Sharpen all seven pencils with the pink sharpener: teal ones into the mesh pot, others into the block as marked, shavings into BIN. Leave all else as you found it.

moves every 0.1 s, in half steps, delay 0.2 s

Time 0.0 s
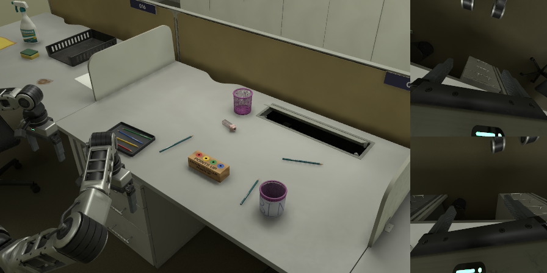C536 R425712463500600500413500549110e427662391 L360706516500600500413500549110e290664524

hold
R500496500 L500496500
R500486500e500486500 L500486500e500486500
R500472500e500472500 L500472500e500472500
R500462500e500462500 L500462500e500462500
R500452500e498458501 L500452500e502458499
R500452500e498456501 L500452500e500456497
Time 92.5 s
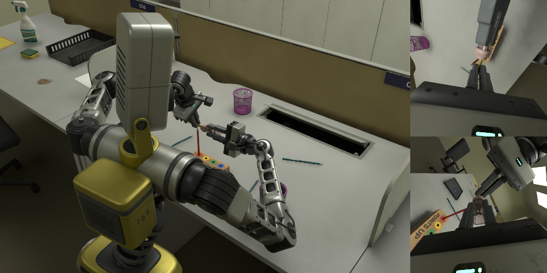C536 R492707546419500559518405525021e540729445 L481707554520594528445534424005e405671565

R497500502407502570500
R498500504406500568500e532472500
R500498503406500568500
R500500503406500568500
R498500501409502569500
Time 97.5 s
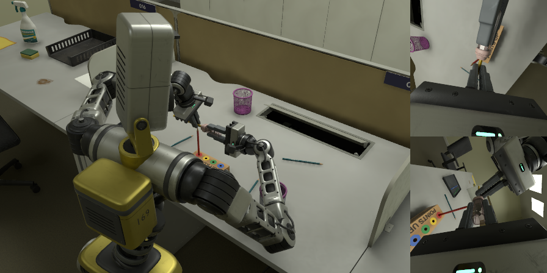C536 R492707546419500559501400501021e539729445 L482708554520594528445534424005e405671565

hold
hold
R497500502479500515500
R497500502456500531500
R498500501436500548500
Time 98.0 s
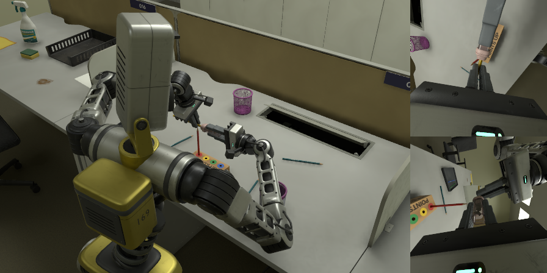C536 R492707546419500559493401491021e538730446 L481707554520594528445534424005e405671565

R498500501419500562500
R497498502408500567500
R497498502406500568500
R498498501407502570500
R498500501407500570500
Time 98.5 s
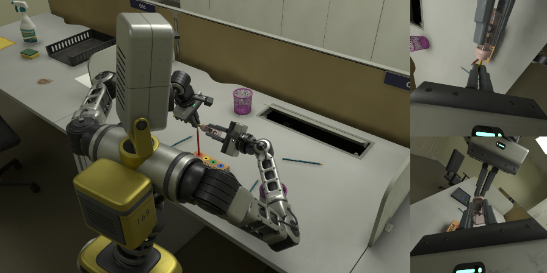C536 R492707546419500559540427555021e542727445 L481707554520594528445534424005e405671565

R500500503407500570500
R498500504406500568500e530470501
R500500503408500567500
R498500501409500569500
R498500504406502568500
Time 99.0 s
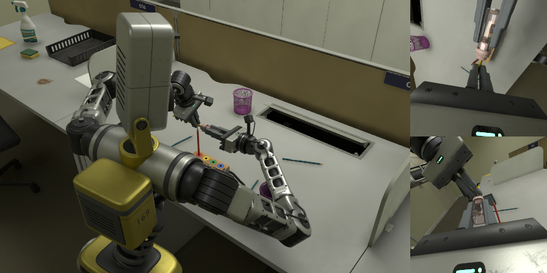C536 R492707546419500559557525578021e549721445 L481707554520594528445534424005e405671565

R500500503406500568500
R500500503407500570500
R498502501406502568500
R498500501406502568500
R498500501407500570500
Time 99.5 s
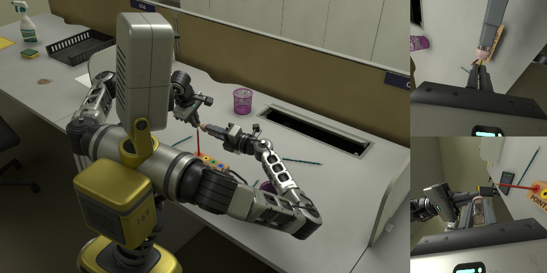C536 R492707547419500559514597520021e555714445 L481708554520594528445534424005e405671565

R497502502407500570500
R498502501406500568500
R498500501406500568500
R498500501406500568500
R498500501406500568500
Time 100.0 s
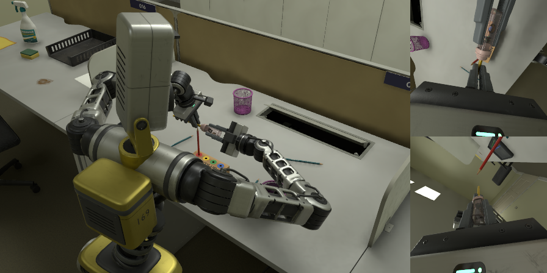C536 R492707546419500559456567440021e560705446 L481708554520594528445534424005e405671565

R498500501406500568500
R497500502406500568500
R497500502410502566500
R498500501426502555500
R498500501447500540500 L503500498
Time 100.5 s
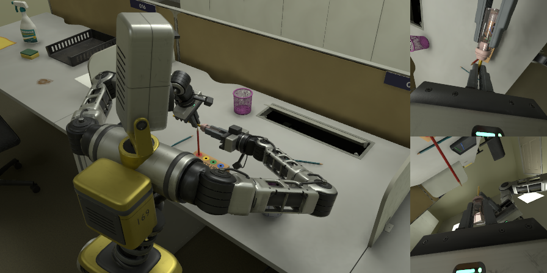C536 R492707546419500559445467424021e564696448 L481707554520594528445534424005e405671565

R498502501472500522500 L495500503
R498502501489500508500 L484500512
L468500525
R503500500 L459500532
L466500524
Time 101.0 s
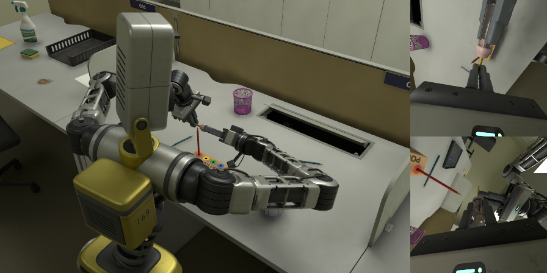C536 R491707546419500559457432440021e565692450 L479708556520594527445534424005e403671565

L479500515
L490500507
hold
hold
hold
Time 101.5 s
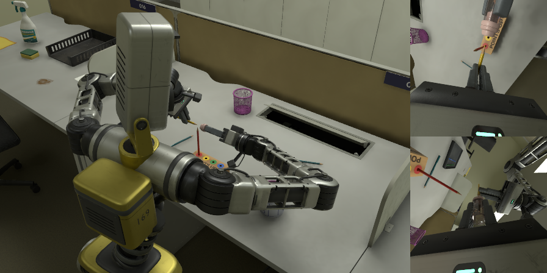C536 R491707546419500559457432441021e565692450 L472707561520594527445534424005e393672565

B500500496
B500500485
B501500470
R503500498 B501500455
L503500500 B501500444
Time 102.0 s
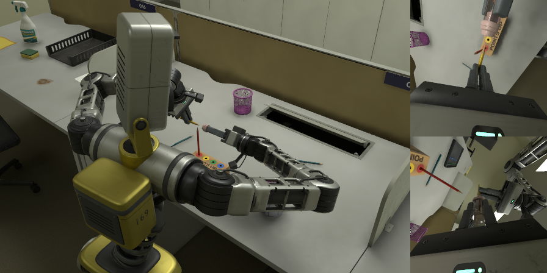C536 R494707545421500561455432442021e565692448 L476707560521594527442534426005e395672565

B501500436
L502500499 B502500432
B502500432
B501500435
R500500500 B501500443
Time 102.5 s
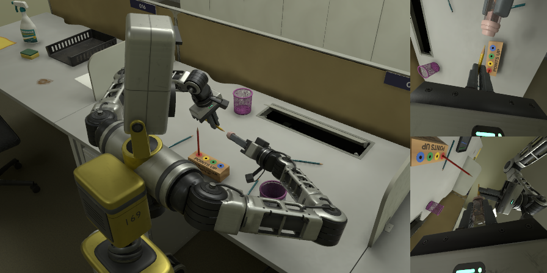C536 R516707531438500578443432454021e562692421 L501708550527594521427534441005e423672574

B501500454
B501500467
R498500501 L498500501 B500500482
R497500502 L497500502 B497500500
B488500520
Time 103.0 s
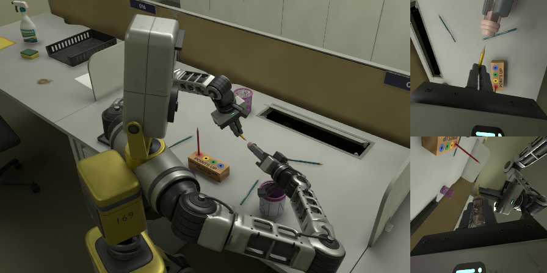C536 R530707517453500588435432465021e555692399 L519708538530594516417534455005e448672576

B478499537
R496498501 L494498499 B472498546
L497498500 B473499544
B481500531
R503500500 B492500513
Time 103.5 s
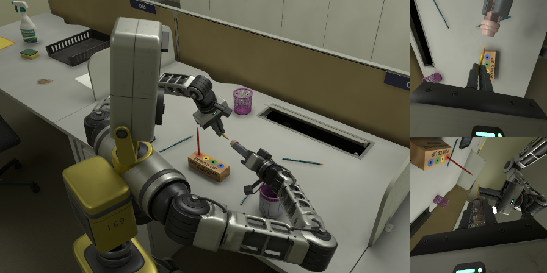C536 R513707521443500582440432458021e552692404 L500707540528594519423534446005e430672571

L504502499
hold
R502500499
hold
R500500500
